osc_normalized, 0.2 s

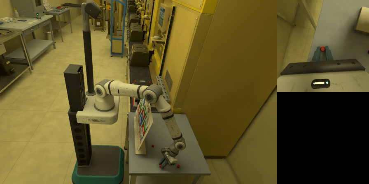R 501 -375 20, -38 -15 -91, -36 93 0, 16. Base. Camera 209 -997 1048, 9 82 -56, 99 -3 10

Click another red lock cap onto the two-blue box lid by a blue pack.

[-0.001, 0.006, 0.130, 0.000, 0.000, 0.000, 0.86, 0.000, 0.000, 0.000]
